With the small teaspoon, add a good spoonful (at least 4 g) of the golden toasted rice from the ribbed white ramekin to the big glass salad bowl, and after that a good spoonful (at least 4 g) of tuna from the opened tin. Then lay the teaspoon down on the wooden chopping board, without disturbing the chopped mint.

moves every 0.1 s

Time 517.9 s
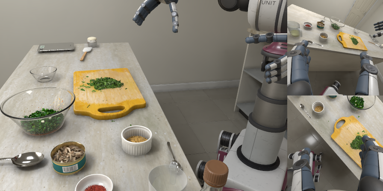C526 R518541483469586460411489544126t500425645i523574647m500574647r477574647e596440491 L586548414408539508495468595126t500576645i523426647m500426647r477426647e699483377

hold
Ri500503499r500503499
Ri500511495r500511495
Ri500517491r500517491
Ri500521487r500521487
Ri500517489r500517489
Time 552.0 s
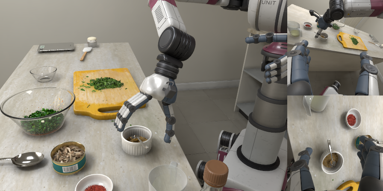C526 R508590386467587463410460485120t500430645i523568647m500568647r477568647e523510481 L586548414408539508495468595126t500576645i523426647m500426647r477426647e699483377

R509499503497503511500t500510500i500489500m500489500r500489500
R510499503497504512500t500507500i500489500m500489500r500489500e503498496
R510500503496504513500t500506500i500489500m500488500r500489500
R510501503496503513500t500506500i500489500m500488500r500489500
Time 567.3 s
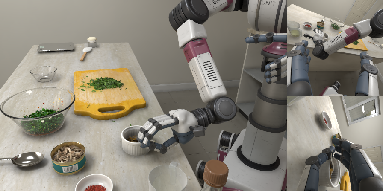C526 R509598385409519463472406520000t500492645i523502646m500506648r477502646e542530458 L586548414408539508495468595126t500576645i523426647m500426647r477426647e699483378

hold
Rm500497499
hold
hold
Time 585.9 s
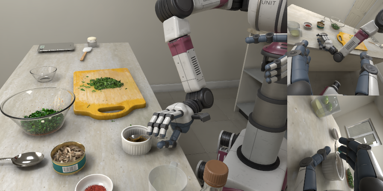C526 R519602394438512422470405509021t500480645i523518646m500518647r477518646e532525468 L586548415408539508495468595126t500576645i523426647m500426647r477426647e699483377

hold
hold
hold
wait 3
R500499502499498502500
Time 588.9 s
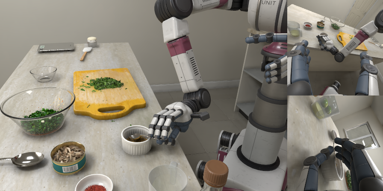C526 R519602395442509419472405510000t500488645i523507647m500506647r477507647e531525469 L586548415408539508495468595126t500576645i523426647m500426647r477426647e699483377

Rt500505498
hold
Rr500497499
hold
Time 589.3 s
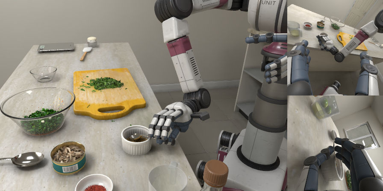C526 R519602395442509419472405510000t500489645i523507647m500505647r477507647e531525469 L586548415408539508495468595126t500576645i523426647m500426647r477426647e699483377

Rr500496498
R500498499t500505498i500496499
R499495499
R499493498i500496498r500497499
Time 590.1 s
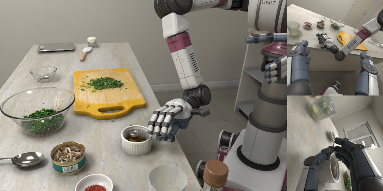C526 R519598394442509419472405510000t500489645i523507647m500505647r477506647e531522469 L586548414408539508495468595126t500576645i523426647m500426647r477426647e699483377

hold
R500500500
R499499498501501496500
R498497496503502492500
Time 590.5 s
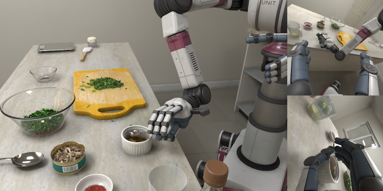C526 R519598394442509419471405510000t500489645i523507647m500505647r477506647e530521470 L586548414408539508495468595126t500576645i523426647m500426647r477426647e699483377

R496495495506502487500
R495493494507503484500
R495492493508503482500
R495493492508503482500
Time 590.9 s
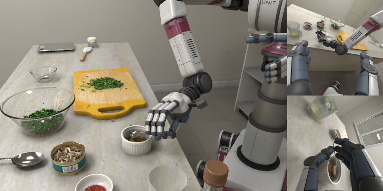C526 R517596391443531424450413503000t500489645i523507647m500505647r477506647e528511474 L586548415408539508495468595126t500576645i523426647m500426647r477426647e699483377

R495493492508503482500
R494493493508503483500e497480510
R494493492508503482500
R495494493508503482500
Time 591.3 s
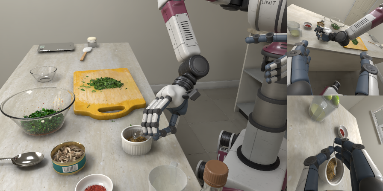C526 R515593388450553431430429496000t500489645i523507647m500505647r477507647e527502477 L586548415408539508495468595126t500576645i523426647m500426647r477426647e699483377

R497496495507502483500
R500499497505499484500
R502503502500495485500
R503505506496494487500
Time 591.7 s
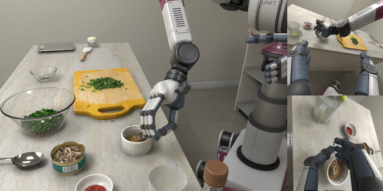C526 R515593387465567434415448491000t500489645i523507647m500505647r477507647e526497481 L586548414408539508495468595126t500576645i523426647m500426647r477426647e699483377

R499507504500496493500
R492506498504498499500
R480504494505499501500
R469502496504500501500
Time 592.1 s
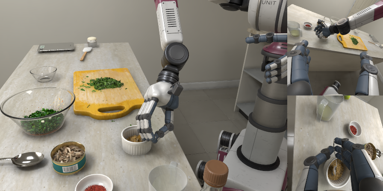C526 R511596387472571435413453486000t500489645i523507647m500505647r477507647e526498481 L586548414408539508495468595126t500576645i523426647m500426647r477426647e699483377

R475501499502500501500
hold
R500501500499504505500
R502502499497507509500
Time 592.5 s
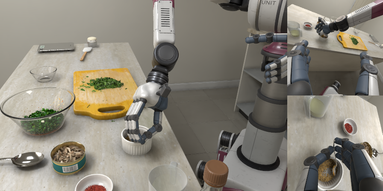C526 R505596386469571436414450487000t500489645i523507647m500505647r477506647e527498479 L586548414408539508495468595126t500576645i523426647m500426647r477426647e699483377

R502503499496509513500
R503504499496511515500
R504503499495511516500
R504503499495511516500
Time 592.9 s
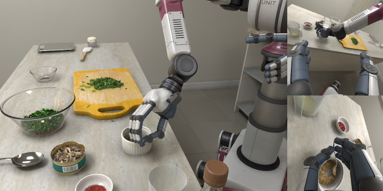C526 R506597386449560438423436501000t500489645i523507647m500505647r477506647e529504474 L586548415408539508495468595126t500576645i523426647m500426647r477426647e699483377

R504504498498510516500
R504505497501509516500
R505506496504508517500
R506507497506508517500
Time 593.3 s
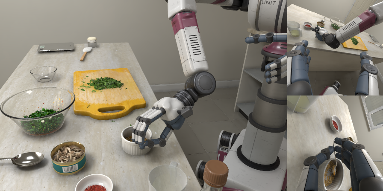C526 R507599385427543447444418511000t500489645i523507647m500505647r477506647e537510463 L586548414408539508495468595126t500576645i523426647m500426647r477426647e699483377

R506505497505508517500
R505503498503507518500
R505500498505505517500
R505497497509504516500e520518485
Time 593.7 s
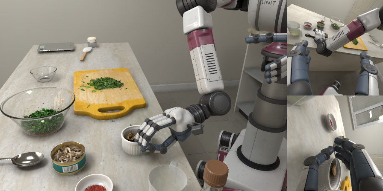C526 R509600384414526457467406510000t500489645i523507647m500505647r477506647e547519454 L586548414408539508495468595126t500576645i523426647m500426647r477426647e699483377

R504494496512503515500
R504493497514502514500
R505492498515501512500
R505492498516501510500
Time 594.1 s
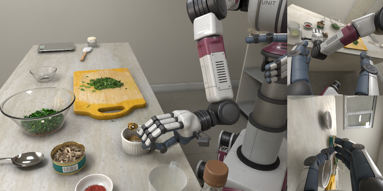C526 R511597383408515464487401491000t500489645i523507647m500505647r477506647e555522449 L586548414408539508495468595126t500576645i523426647m500426647r477426647e699483377

R504493498514500508500
R503494499510500506500
R501497500505500503500
R500499500502500501500
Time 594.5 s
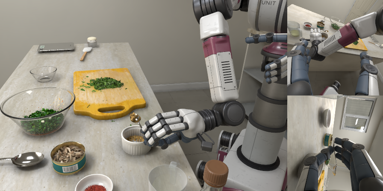C526 R512594383407512466496403477000t500489645i523507647m500505647r477506647e558522447 L586548414408539508495468595126t500576645i523426647m500426647r477426647e699483377

hold
hold
hold
hold
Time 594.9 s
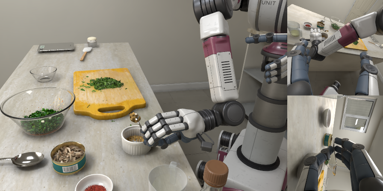C526 R512594383407512466496403476000t500489645i523507647m500505647r477506647e558522447 L586548414408539508495468595126t500576645i523426647m500426647r477426647e699483377

hold
R496494501
R492487503
R487480504
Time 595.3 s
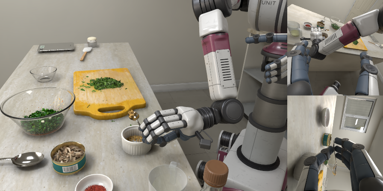C526 R510592383407512466496403476000t500489645i523507647m500505647r477506647e557519448 L586548414408539508495468595126t500576645i523426647m500426647r477426647e699483377

R483476505
R479475506
R475477507
R472481509
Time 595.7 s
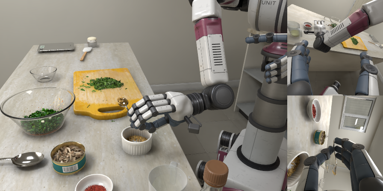C526 R502582386407512466496403476000t500489645i523507647m500505647r477506647e552510452 L586548414408539508495468595126t500576645i523426647m500426647r477426647e699483377

R468485510
R465491511t500506497i500497499m500499499
R463496511
R463499511
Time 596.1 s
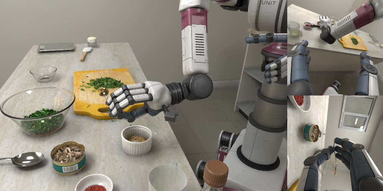C526 R488577390407512466496403476000t500489644i523507647m500506647r477506647e545506457 L586548414408539508495468595126t500576645i523426647m500426647r477426647e699483377

R462500512
R463501512499500499500
R462501512e483506514
R462500512e484506514
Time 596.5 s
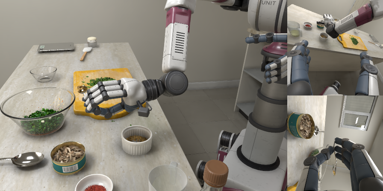C526 R471578395407513466495403477000t500489644i523507647m500506646r477506647e539507462 L586548414408539508495468595126t500576645i523426647m500426647r477426647e699483377

R462500512e485508513
R463501511
R463501512
R463500512
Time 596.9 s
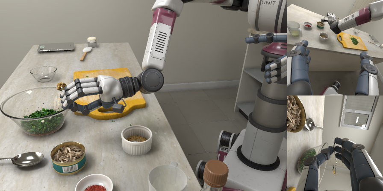C526 R455578400407513466495403477000t500489644i523507647m500506646r477506647e533511467 L586548414408539508495468595126t500576645i523426647m500426647r477426647e699483377

R464500512499500499500
R467500511495501496500
R471499511490502493500
R479500510486503491500
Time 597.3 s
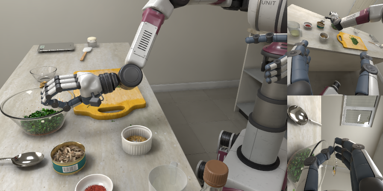C526 R441578404407515467489402484000t500489644i523507647m500506646r477506647e529515472 L586548414408539508495468595126t500576645i523426647m500426647r477426647e699483377

R486500508484503490500
R491499506484503489500
R494498505484503489500
R494499506484503489500
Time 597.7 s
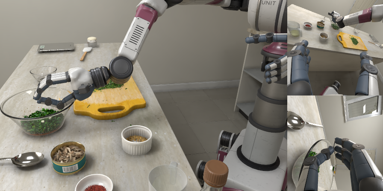C526 R436578407408522467474404508000t500489644i523507647m500506646r477506647e525514477 L586548414408539508495468595126t500576645i523426647m500426647r477426647e699483377

R494500506484503489500
R494499507484503489500
R493499507484504490500
R493499507484505490500
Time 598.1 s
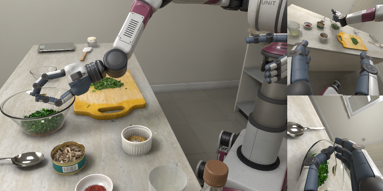C526 R434578410411528465460414532000t500489644i523507647m500506646r477506647e522513483 L586548414408539508495468595126t500576645i523426647m500426647r477426647e699483377

R493499508484505490500i500496498m500498500r500496498
R492499509484505490500
R491499509484505491500
R491499509484506491500
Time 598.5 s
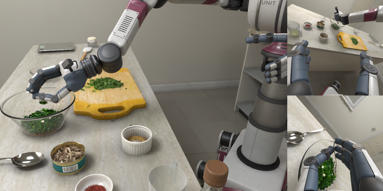C526 R430577414412533465452430553000t500489644i523507647m500506647r477506646e519514488 L586548415408539508495468595126t500576645i523426647m500426647r477426647e699483377

R492499509484506490500
R492499509484506490500
R492499510484506491500
R492499509484506491500
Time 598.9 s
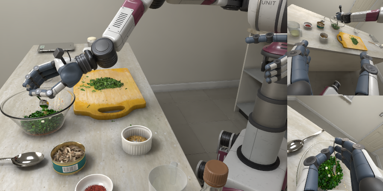C526 R427577418414537465450452572000t500489644i523507647m500506647r477506646e517514494 L586548415408539508495468595126t500576645i523426647m500426647r477426647e699483377

R492500509485505491500
R493500508487504492500
R495500506490503494500
R497499503495502497500
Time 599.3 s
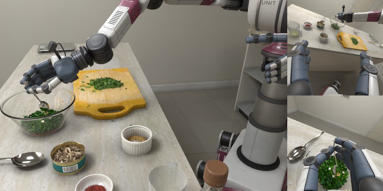C526 R424577421416540463450473582000t500489644i523507647m500506647r477506646e515516498 L586548415408539508495468595126t500576645i523426647m500426647r477426647e699483377

hold
hold
R500500500
hold
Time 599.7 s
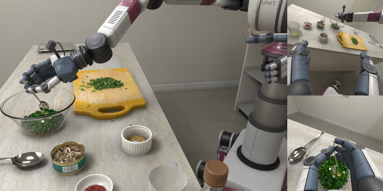C526 R424577421416540463451474583000t500489644i523507647m500506647r477506646e515516498 L586548414408539508495468595126t500576645i523426647m500426647r477426647e699483377

hold
R500500500
hold
hold
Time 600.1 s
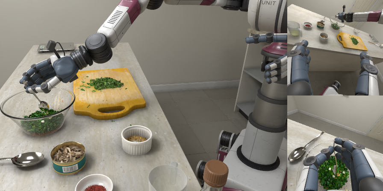C526 R424577421416540463450474583000t500489644i523507647m500506647r477506646e515516498 L586548414408539508495468595126t500576645i523426647m500426647r477426647e699483377

hold
hold
hold
hold
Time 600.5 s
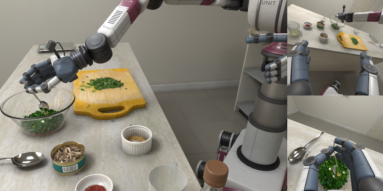C526 R424577421416540463450474583000t500489644i523507647m500506647r477506646e515516498 L586548414408539508495468595126t500576645i523426647m500426647r477426647e699483377

hold
hold
hold
hold
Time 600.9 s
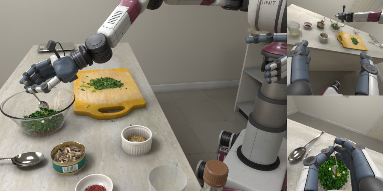C526 R424577421416540463450474583000t500489644i523507647m500506647r477506646e515516498 L586548414408539508495468595126t500576645i523426647m500426647r477426647e699483377

hold
hold
hold
hold
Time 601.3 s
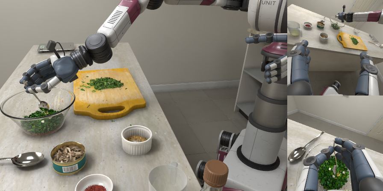C526 R424577421416540463450474583000t500489644i523507647m500506647r477506646e515516498 L586548414408539508495468595126t500576645i523426647m500426647r477426647e699483377

hold
hold
hold
hold
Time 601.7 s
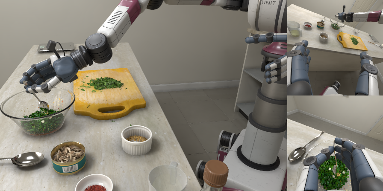C526 R424577421416540463450474583000t500489644i523507647m500506647r477506646e515516498 L586548414408539508495468595126t500576645i523426647m500426647r477426647e699483377

hold
hold
hold
hold
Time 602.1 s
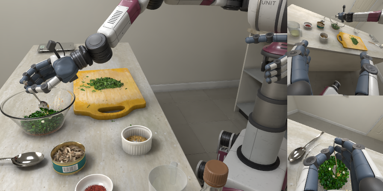C526 R424577421416540463450474583000t500489644i523507647m500506647r477506646e515516498 L586548414408539508495468595126t500576645i523426647m500426647r477426647e699483377

hold
hold
hold
hold
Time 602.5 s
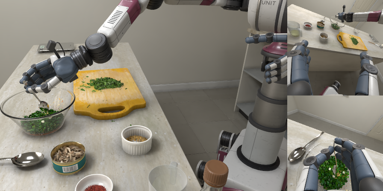C526 R424577421416540463450474583000t500489644i523507647m500506647r477506646e515516498 L586548414408539508495468595126t500576645i523426647m500426647r477426647e699483377

hold
hold
hold
hold
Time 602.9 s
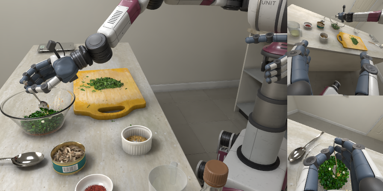C526 R424577421416540463450474583000t500489644i523507647m500506647r477506646e515516498 L586548414408539508495468595126t500576645i523426647m500426647r477426647e699483377

hold
hold
hold
hold
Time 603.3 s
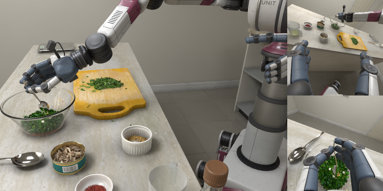C526 R424577421416540463450474583000t500489644i523507647m500506647r477506646e515516498 L586548414408539508495468595126t500576645i523426647m500426647r477426647e699483377

hold
hold
hold
hold
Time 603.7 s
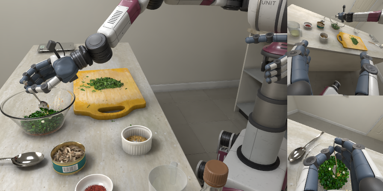C526 R424577421416540463450474583000t500489644i523507647m500506647r477506646e515516498 L586548414408539508495468595126t500576645i523426647m500426647r477426647e699483377

hold
hold
hold
hold
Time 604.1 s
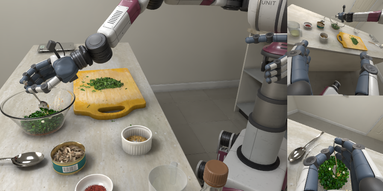C526 R424577421416540463450474583000t500489644i523507647m500506647r477506646e515516498 L586548414408539508495468595126t500576645i523426647m500426647r477426647e699483377

hold
hold
hold
hold
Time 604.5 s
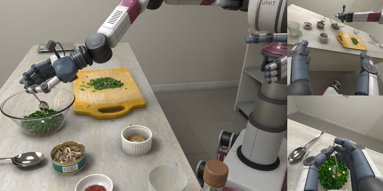C526 R424577421416540463450474583000t500489644i523507647m500506647r477506646e515516498 L586548414408539508495468595126t500576645i523426647m500426647r477426647e699483377

hold
hold
hold
hold
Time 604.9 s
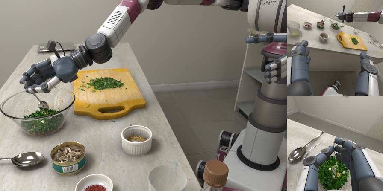C526 R424577421416540463450474583000t500489644i523507647m500506647r477506646e515516498 L586548414408539508495468595126t500576645i523426647m500426647r477426647e699483377

hold
hold
hold
hold
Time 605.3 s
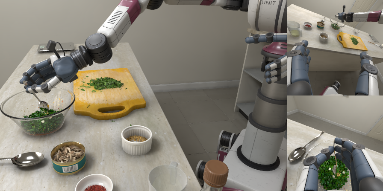C526 R424577421416540463450474583000t500489644i523507647m500506647r477506646e515516498 L586548414408539508495468595126t500576645i523426647m500426647r477426647e699483377

hold
hold
hold
hold
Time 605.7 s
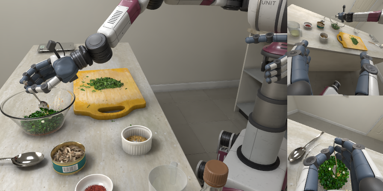C526 R424577421416540463450474583000t500489644i523507647m500506647r477506646e515516498 L586548414408539508495468595126t500576645i523426647m500426647r477426647e699483377

Rt500505499m500497499
hold
hold
hold
